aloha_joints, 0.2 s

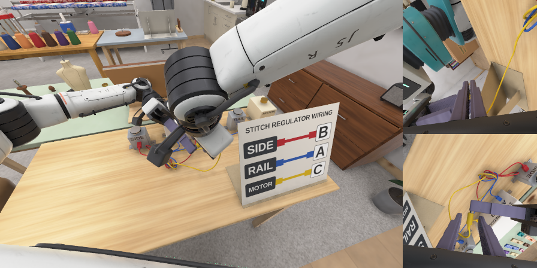R joints 134 2 -114 114 -82 61 -30, 401 36 1033, 43 2 -90, 61 73 31, 38. L joints 79 37 -93 74 -24 89 137, 391 64 1011, -62 -72 -32, 57 -13 -81, 4. Torso joints 381. Base. Head 6 48. Camera 148 8 1348, 66 7 -74, 11 -99 0
[1.386, 0.646, -1.632, 1.284, -0.422, 1.555, 2.384, 0.03, 2.335, 0.028, -1.984, 1.989, -1.430, 1.063, -0.529, 0.30, 0.381, 0.000, 0.000, 0.000, 0.106, 0.839]

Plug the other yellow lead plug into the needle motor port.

[1.386, 0.647, -1.632, 1.285, -0.423, 1.555, 2.383, 0.00, 2.319, 0.021, -2.000, 1.985, -1.454, 1.050, -0.521, 0.30, 0.381, 0.000, 0.000, -0.001, 0.106, 0.839]
